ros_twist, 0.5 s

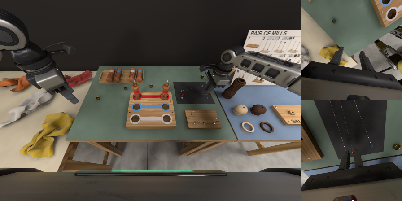R 495 -328 50, -1 1 -100, 100 1 -1, 14. L 339 289 196, 0 0 -100, -77 -64 0, 50. Base. Head 0 55. Camera 112 0 486, 57 0 -82, 0 -100 0

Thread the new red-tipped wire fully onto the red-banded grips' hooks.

right_twist: {linear: {x: 0.001, y: 0.005, z: -0.044}, angular: {x: -0.02, y: -0.02, z: 0.00}}
right_gripper: {position: 0.014}
left_twist: {linear: {x: 0.000, y: 0.000, z: 0.000}, angular: {x: 0.00, y: 0.00, z: 0.00}}
left_gripper: {position: 0.050}
cmd_vel: {linear: {x: 0.000, y: 0.000}, angular: {z: 0.000}}
head: {pan: 0.00, tilt: 0.00}
